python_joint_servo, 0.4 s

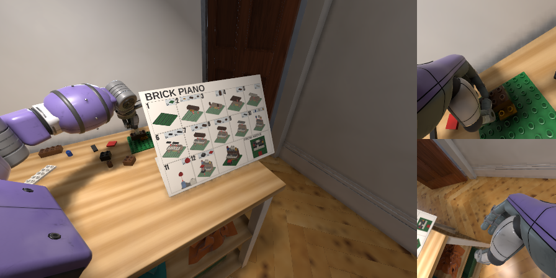R joints 108 74 -37 91 -70 91 -118, 508 -315 271, -14 81 -56, 86 -19 -48, 37, tips 15 21 124, 24 73 125, 6 72 125, -10 40 66. L joints 69 82 -32 83 50 -74 68, 491 629 35, 1 -2 -100, -40 -92 1, 0, tips 18 -35 106, 19 -52 108, 6 -44 74, -10 -40 66. Torso joints 260. Base. Head 35 35. Camera 201 50 399, 67 47 -57, 57 -82 0
right.servo_j([1.885, 1.286, -0.640, 1.586, -1.220, 1.583, -2.055])
right.gripper.move(0.037)
right.move_thumb(0.015, 0.021, 0.124)
right.move_index(0.024, 0.073, 0.125)
right.move_middle(0.006, 0.072, 0.125)
right.move_ring(-0.010, 0.040, 0.066)
left.servo_j([1.212, 1.432, -0.556, 1.446, 0.876, -1.300, 1.195])
left.gripper.move(0.000)
left.move_thumb(0.018, -0.035, 0.106)
left.move_index(0.019, -0.052, 0.108)
left.move_middle(0.006, -0.044, 0.074)
left.move_ring(-0.010, -0.040, 0.066)
torso.move(0.260)
base.move(0.000, 0.000, 0.000)
head.move(0.609, 0.611)

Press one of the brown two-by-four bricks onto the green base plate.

right.move_thumb(0.015, 0.020, 0.124)
right.move_index(0.024, 0.072, 0.126)
right.move_middle(0.007, 0.073, 0.125)
left.servo_j([1.196, 1.427, -0.562, 1.442, 0.871, -1.281, 1.207])
left.move_thumb(0.018, -0.041, 0.107)
left.move_index(0.019, -0.051, 0.107)
head.move(0.606, 0.611)
